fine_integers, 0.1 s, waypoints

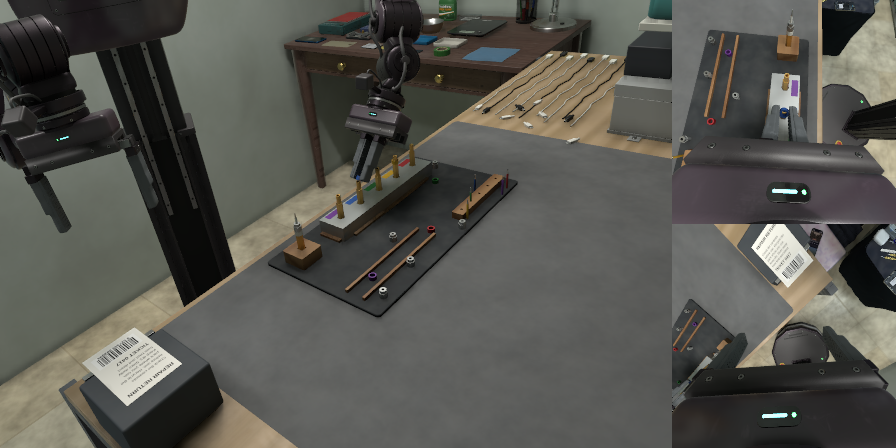R 460 -53 221, 16 7 -99, -16 -98 -10, 110. L 313 349 90, 33 -55 -76, -86 -51 0, 12. Base. Camera 1133 91 539, -82 20 -54, 31 94 -13
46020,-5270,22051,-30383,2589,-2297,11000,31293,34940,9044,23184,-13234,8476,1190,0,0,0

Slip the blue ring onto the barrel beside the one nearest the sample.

45990,-5305,22087,-30489,2543,-2147,11000,31279,34955,8769,23225,-13247,8442,31,-9,-24,-4
